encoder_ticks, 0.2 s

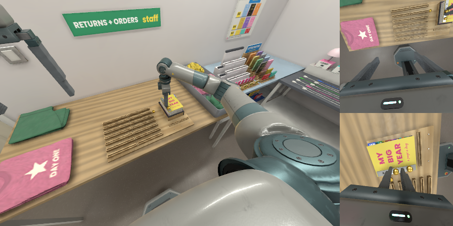R joints 64 40 -59 92 -110 103 155, 651 -281 919, 0 0 -100, -94 35 0, 30. L joints 122 37 -85 112 -56 102 -100, 461 154 1279, 0 0 -100, 0 -100 0, 128. Torso joints 740. Base. Camera 126 -37 1463, 59 -31 -75, -46 -89 0
2773,2498,1373,3091,797,3217,3812,30,3440,2468,1086,3325,1410,3210,914,128,740,0,0,2048

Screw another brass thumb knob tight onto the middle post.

2798,2505,1332,3086,819,3195,3430,32,3440,2468,1087,3325,1410,3210,914,128,740,0,0,2048
